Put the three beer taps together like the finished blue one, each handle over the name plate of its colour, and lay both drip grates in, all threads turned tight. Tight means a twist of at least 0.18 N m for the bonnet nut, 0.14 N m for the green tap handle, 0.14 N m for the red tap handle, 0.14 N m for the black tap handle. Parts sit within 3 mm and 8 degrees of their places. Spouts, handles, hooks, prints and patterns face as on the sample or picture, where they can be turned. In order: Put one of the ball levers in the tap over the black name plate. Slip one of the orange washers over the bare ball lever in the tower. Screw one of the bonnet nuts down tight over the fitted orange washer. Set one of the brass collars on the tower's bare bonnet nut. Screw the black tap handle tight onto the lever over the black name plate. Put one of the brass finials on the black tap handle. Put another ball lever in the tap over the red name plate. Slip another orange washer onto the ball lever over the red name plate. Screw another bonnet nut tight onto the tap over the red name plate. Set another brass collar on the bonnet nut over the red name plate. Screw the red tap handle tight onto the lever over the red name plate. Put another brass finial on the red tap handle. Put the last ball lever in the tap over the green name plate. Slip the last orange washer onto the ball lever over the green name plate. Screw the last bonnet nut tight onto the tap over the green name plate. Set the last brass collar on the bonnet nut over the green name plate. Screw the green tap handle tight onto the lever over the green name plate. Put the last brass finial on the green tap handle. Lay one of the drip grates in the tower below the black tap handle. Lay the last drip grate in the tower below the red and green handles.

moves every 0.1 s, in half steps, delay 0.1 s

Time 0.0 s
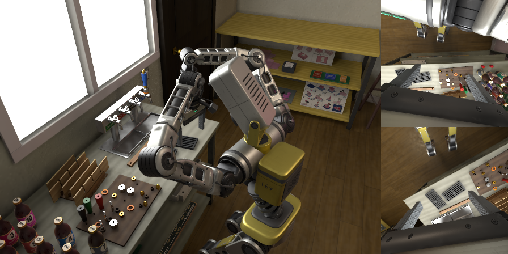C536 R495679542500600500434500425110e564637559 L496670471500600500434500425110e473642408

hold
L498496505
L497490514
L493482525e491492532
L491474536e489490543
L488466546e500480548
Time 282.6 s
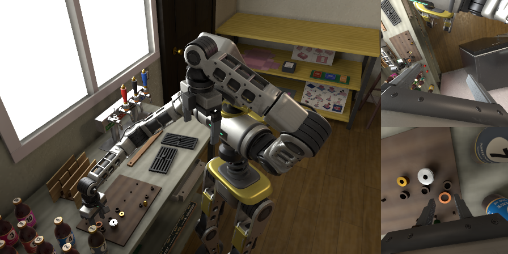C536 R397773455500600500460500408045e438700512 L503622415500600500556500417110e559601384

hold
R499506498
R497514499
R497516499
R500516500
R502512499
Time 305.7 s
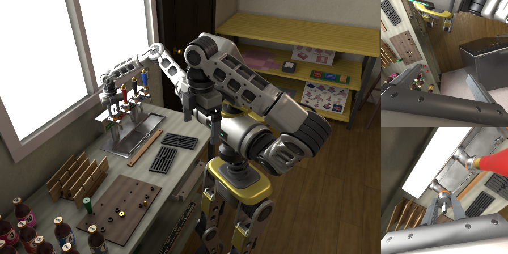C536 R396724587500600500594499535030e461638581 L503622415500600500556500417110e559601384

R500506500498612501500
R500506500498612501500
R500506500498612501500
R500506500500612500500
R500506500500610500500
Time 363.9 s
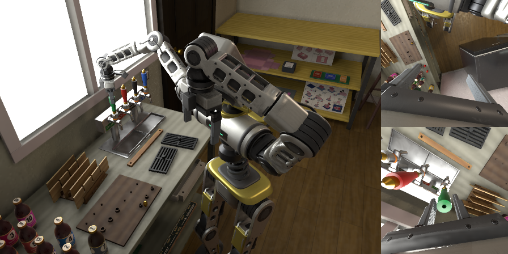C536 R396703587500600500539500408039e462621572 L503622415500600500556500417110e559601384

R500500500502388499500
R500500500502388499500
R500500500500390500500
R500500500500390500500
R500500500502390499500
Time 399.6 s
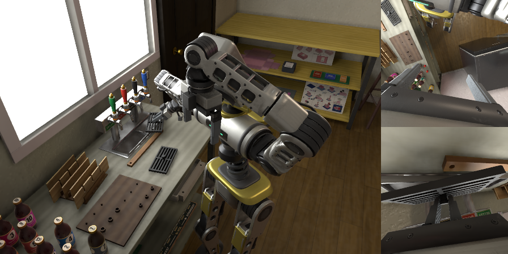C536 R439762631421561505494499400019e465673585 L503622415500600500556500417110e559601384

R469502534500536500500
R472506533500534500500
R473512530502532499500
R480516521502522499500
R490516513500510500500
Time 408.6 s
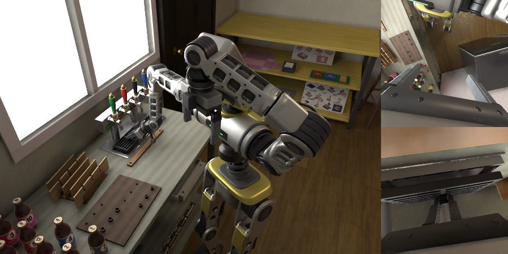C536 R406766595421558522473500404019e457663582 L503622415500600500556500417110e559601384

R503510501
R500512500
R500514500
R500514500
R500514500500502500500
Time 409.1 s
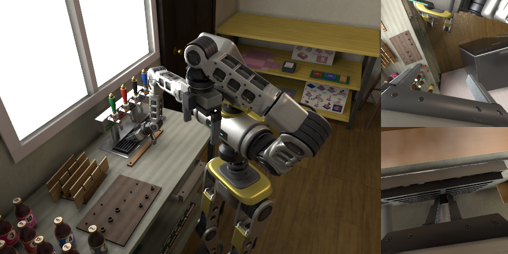C536 R406769596421558522473500404019e458666582 L503622415500600500556500417110e559601384

R500512500
R500510500
R500506500
hold
hold
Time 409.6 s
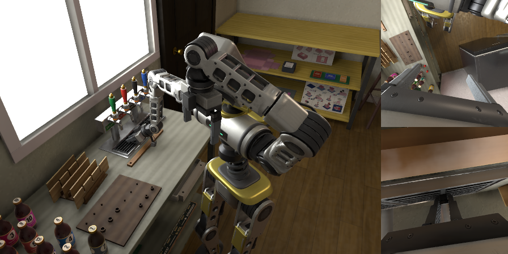C536 R406772596421557523472500404019e458669582 L503622415500600500556500417110e559601384

R502502499500500500521
hold
hold
hold
R502490499
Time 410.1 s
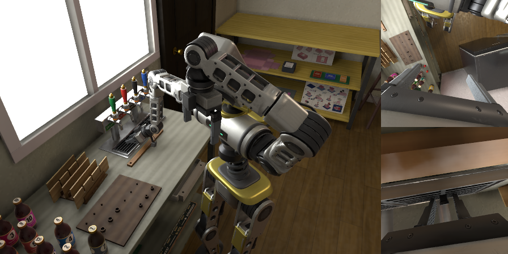C536 R406773596421557523472500404040e458669582 L503622415500600500556500417110e559601384

R504476498
R519460494
R540446488
R562442481
R578446479
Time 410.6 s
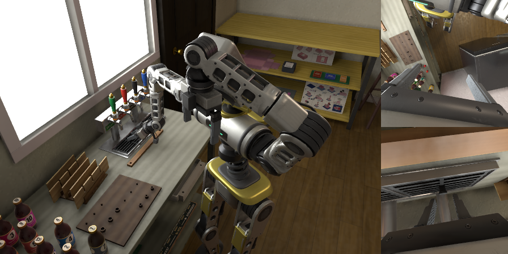C536 R411765594421557523472500404040e457661582 L503622415500600500556500417110e559601384

R580454478
R570464480
R552474485
R537482489
R521488494
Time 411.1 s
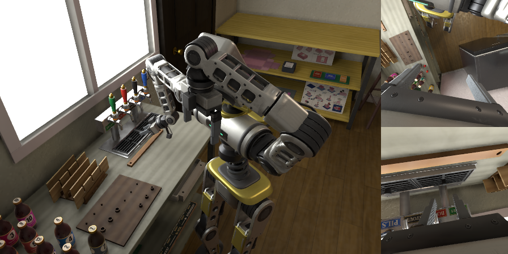C536 R430753589421557523472500404040e457651581 L503622415500600500556500417110e559601384

hold
hold
hold
hold
hold
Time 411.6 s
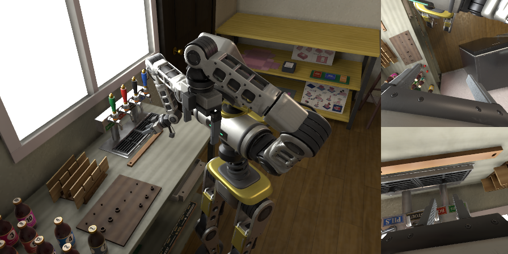C536 R433751588421557523472500404040e457650581 L503622415500600500556500417110e559601384

hold
hold
hold
hold
hold
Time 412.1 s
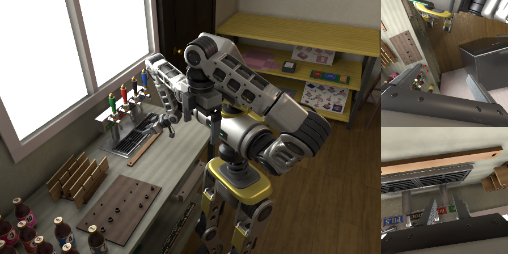C536 R433751588421557523472500404040e457650581 L503622415500600500556500417110e559601384

done
